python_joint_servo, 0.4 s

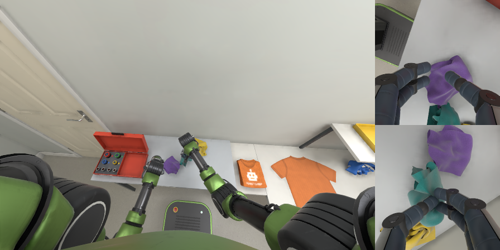R joints -35 12 80 -13 -108 -40, 459 52 140, 9 32 -94, 28 90 34, 0, tips 0 -8 145, 12 3 147, -12 4 146. L joints -7 -25 112 -22 -53 -143, 358 218 122, 0 -1 -100, 93 36 -1, 20, tips 0 19 145, 12 -18 146, -12 -18 147. Torso joints 814. Base. Camera 106 7 1011, 59 5 -81, 8 -100 0
right.servo_j([-0.610, 0.212, 1.402, -0.221, -1.893, -0.704])
right.gripper.move(0.000)
right.move_thumb(0.000, -0.008, 0.145)
right.move_index(0.012, 0.003, 0.147)
right.move_middle(-0.012, 0.004, 0.146)
left.servo_j([-0.128, -0.444, 1.963, -0.385, -0.923, -2.498])
left.gripper.move(0.020)
left.move_thumb(0.000, 0.019, 0.145)
left.move_index(0.012, -0.018, 0.146)
left.move_middle(-0.012, -0.018, 0.147)
torso.move(0.814)
base.move(0.000, 0.000, 0.000)

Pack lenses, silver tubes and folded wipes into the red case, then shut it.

right.servo_j([-0.610, 0.213, 1.401, -0.220, -1.893, -0.704])
right.move_thumb(0.000, 0.014, 0.133)
right.move_index(0.012, -0.014, 0.137)
right.move_middle(-0.012, -0.012, 0.138)
left.move_middle(-0.012, -0.018, 0.146)
